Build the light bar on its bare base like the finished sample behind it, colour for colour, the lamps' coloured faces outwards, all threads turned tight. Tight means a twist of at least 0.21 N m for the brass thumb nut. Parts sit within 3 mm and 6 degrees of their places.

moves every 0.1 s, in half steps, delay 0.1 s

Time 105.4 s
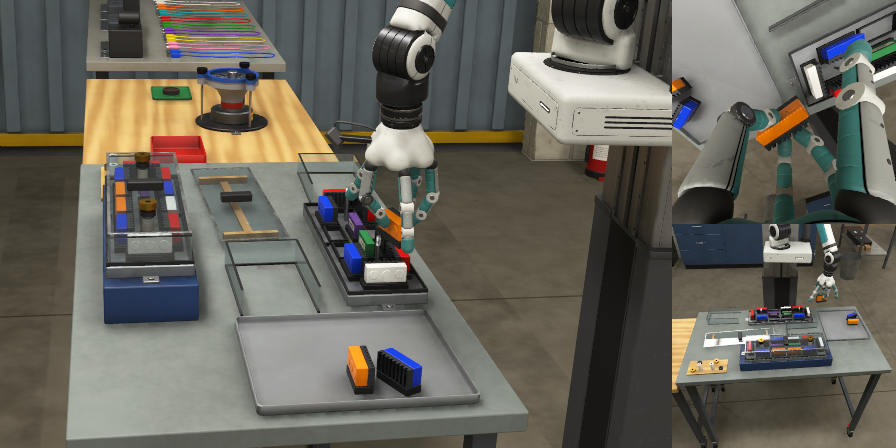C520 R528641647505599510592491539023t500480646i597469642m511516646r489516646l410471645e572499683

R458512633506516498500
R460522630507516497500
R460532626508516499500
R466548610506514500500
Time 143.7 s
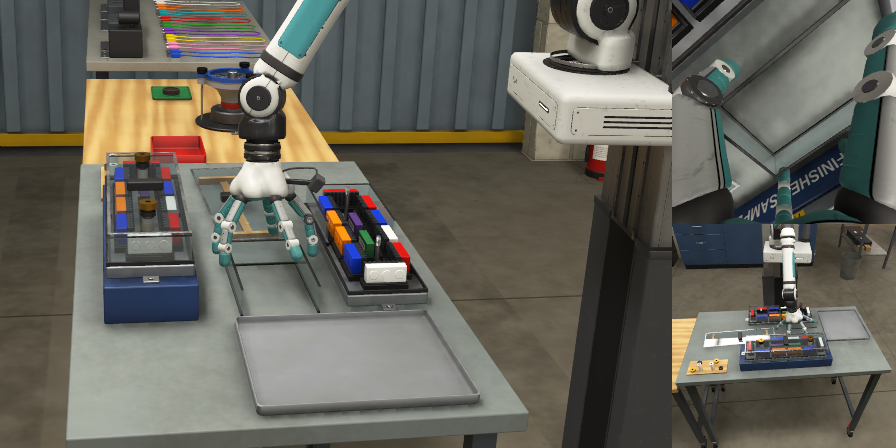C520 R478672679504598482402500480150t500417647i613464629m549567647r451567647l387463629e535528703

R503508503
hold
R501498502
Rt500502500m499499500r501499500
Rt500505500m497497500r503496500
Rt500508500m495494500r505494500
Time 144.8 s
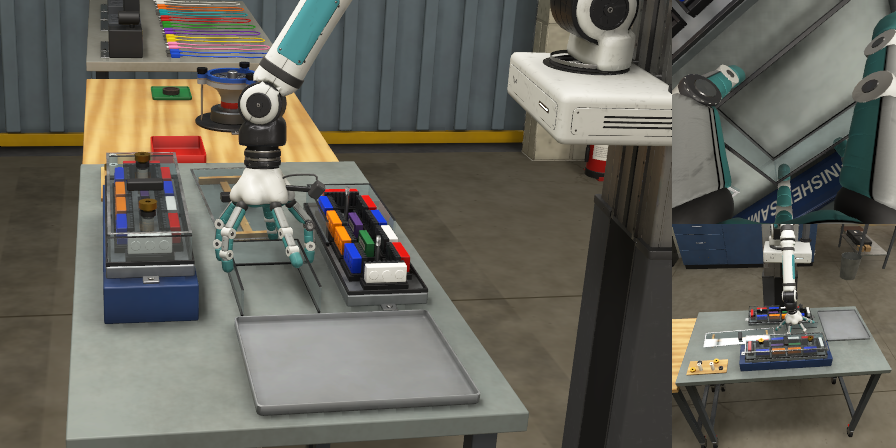C520 R478674679504598482402500479136t500423647i613464630m545562647r456561647l388464630e534530703

Rt500516502i493502506m492489502r508489502l506502505
Rt500518501i492503506m491487501r509487501l505502504
Ri494502505r508487500l505502504
Ri497501502l506502504
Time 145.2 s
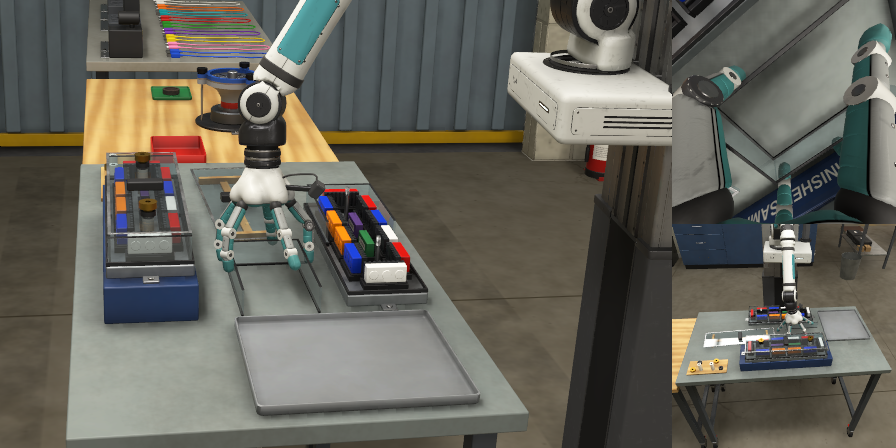C520 R478674679504598482402500479132t500425647i604466637m543560647r458560647l396466637e534529703

Ri499500501m493486501
R503496501
R503484501r507486501l504501502
R501466502l505501503
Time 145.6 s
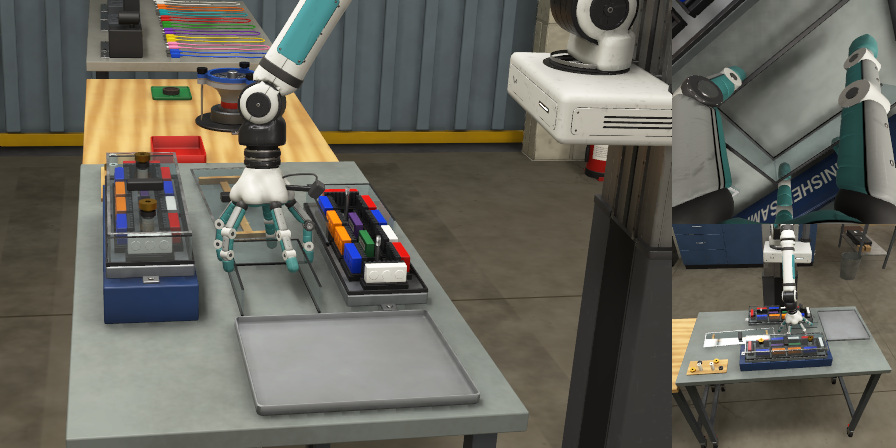C520 R478674679504598482402500479132t500425647i599467640m543560647r458559647l401468641e534529703

R503442503501496502500
R507422501501490502500r506486501l504501502
R517410499502474506500
R527410497505456507500
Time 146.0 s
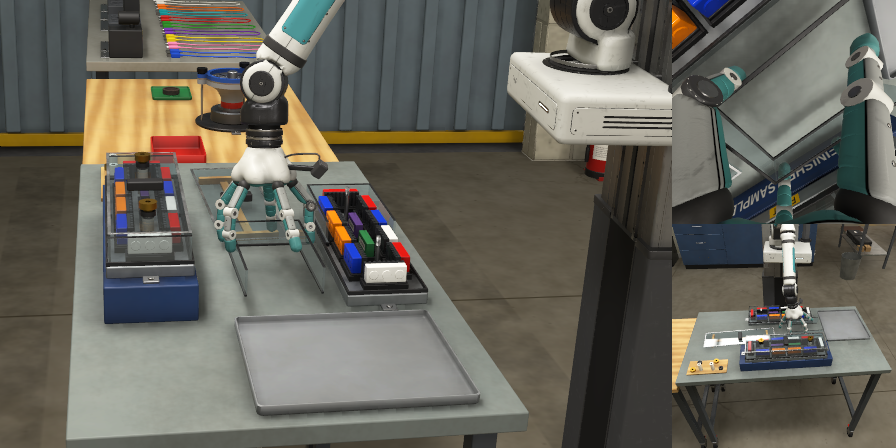C520 R478663679503598482403499476132t500425647i600467640m543560647r458559647l406469643e539521704

R534426494506446508500m494486501l502501501
R536446493506442508500
R535462496506440508500
R535472496505440507500
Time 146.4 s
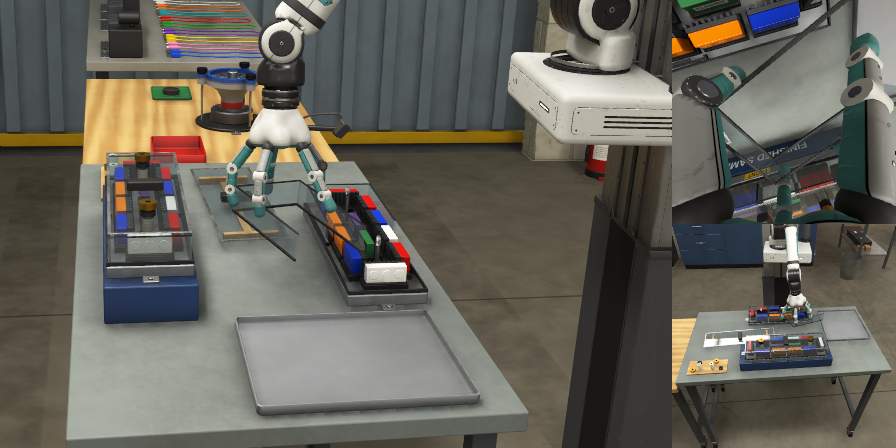C520 R486647678503599488422495437132t500424647i600467640m543559647r458559647l409470645e551507703

R535480496507440506500
R537484495507440506500
R537486495506442504500
R535488496505442502500
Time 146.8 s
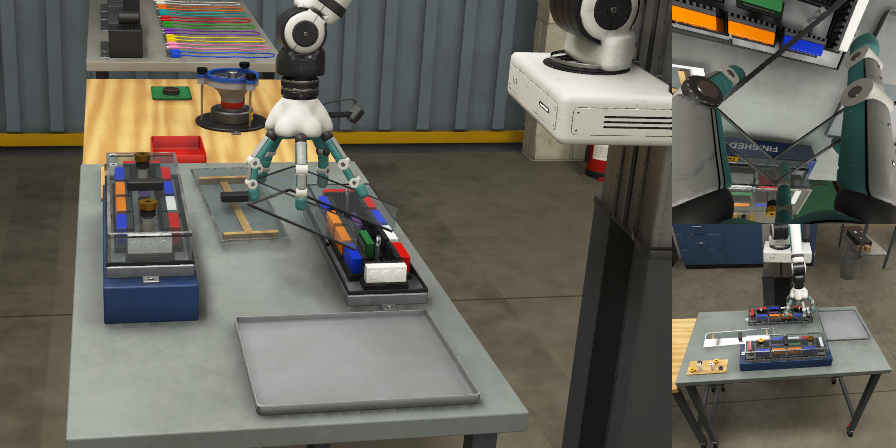C520 R492643677502600493453495412132t500424647i600467640m543559647r458559647l409471645e555504701

R535492496505440502500
R535496496507440501500t500519501m495486501r505486501l501500500
R537496495507442501500
R535498496506442500500
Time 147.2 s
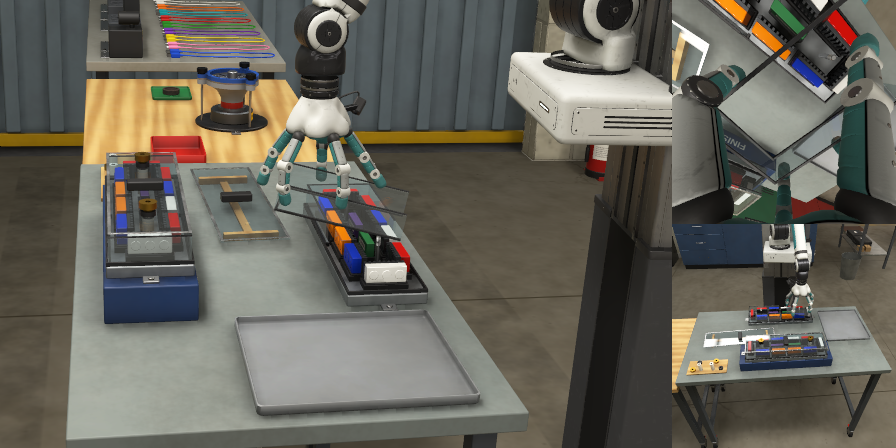C520 R500642676502600499497499400132t500424647i600467640m543559647r458558647l410471645e560501700

R535498496506440500500
R535498496506440500500
R535498496506442498500
R537500495507442497500
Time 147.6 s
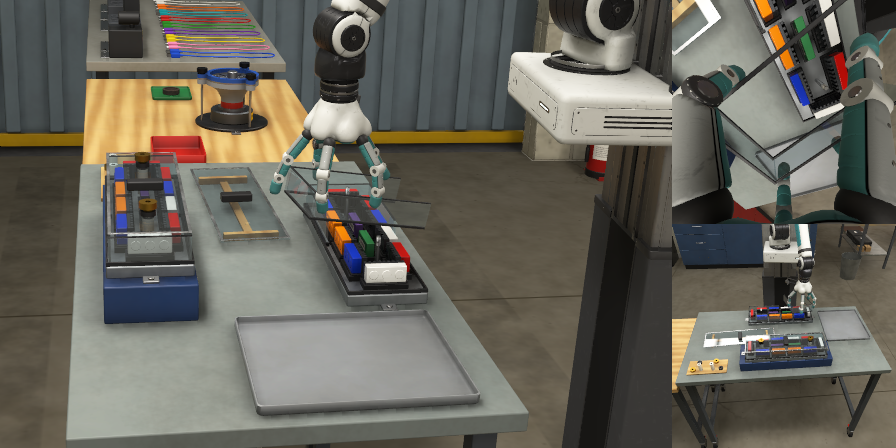C520 R507642674501600504541504409132t500424647i600467640m543559647r457558647l410471645e564498698

R535502496507440497500
R535502496507440495500
R535504496507442495500
R535508496507442495500t500518501m496486501r504486501l501500500
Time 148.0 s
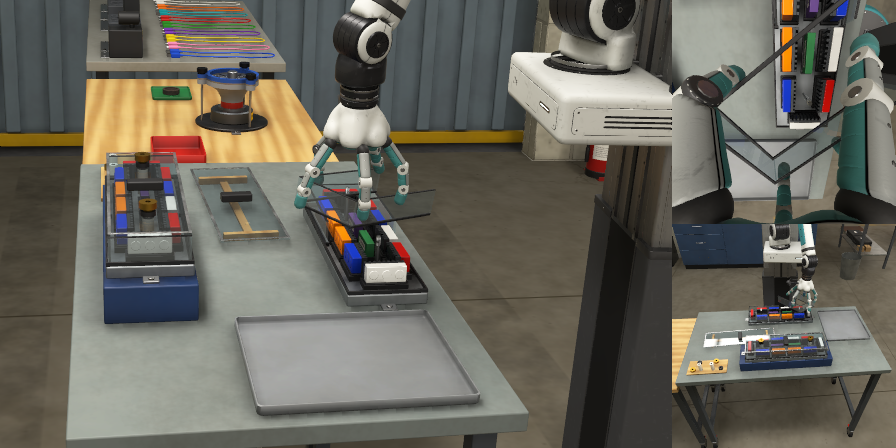C520 R514643673500600510577506436132t500424647i600467640m543559647r457558647l410471645e567497695

R535512496508440492500
R535516496508442492500
R534520494507442491500
R535528496507444491500
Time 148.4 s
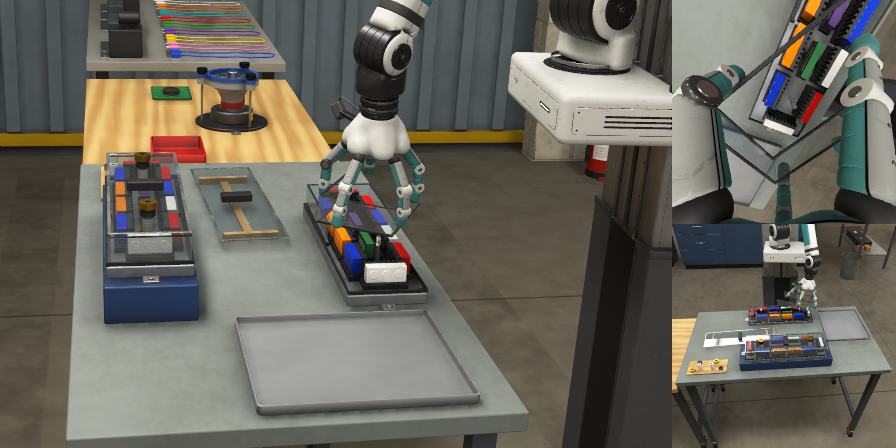C520 R522645672500599515597504476132t500424647i600467640m544559647r457558647l412471645e568497692

R530544498508450492500
R525556498506458493500
R514560498502474495500
R506558500
